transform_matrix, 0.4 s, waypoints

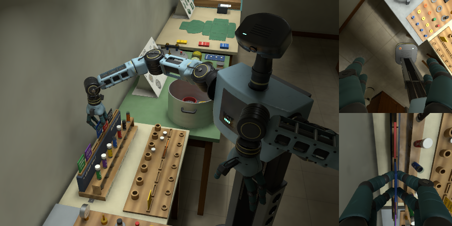R 395 -611 219, -1 2 -100, -68 73 2, 0, tips 18 -6 130, 19 7 130, -19 6 130, -19 -7 130. L 350 216 526, 0 0 -100, 0 -100 0, 112, tips 19 66 131, 19 -66 131, -19 -66 131, -19 66 131. Base. Camera 853 563 1189, -49 -64 -59, -81 59 2
right matrix: -0.731 -0.682 -0.014 0.395 -0.682 0.731 0.017 -0.611 -0.002 0.022 -1.000 0.219; gripper: 0.000; thumb: 0.018 -0.006 0.130; index: 0.019 0.007 0.130; middle: -0.019 0.006 0.130; ring: -0.019 -0.007 0.130
left matrix: 1.000 0.002 -0.002 0.350 0.002 -1.000 0.001 0.216 -0.002 -0.001 -1.000 0.526; gripper: 0.112; thumb: 0.019 0.066 0.131; index: 0.019 -0.066 0.131; middle: -0.019 -0.066 0.131; ring: -0.019 0.066 0.131
base: 0.000 0.000 0.000

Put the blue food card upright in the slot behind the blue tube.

right matrix: -0.731 -0.682 -0.015 0.393 -0.682 0.731 0.006 -0.612 0.007 0.014 -1.000 0.207; thumb: 0.018 0.025 0.107; index: 0.019 -0.038 0.083; middle: -0.019 -0.038 0.086; ring: -0.019 0.037 0.087
left matrix: 1.000 0.002 -0.001 0.350 0.002 -1.000 0.000 0.216 -0.001 0.000 -1.000 0.526
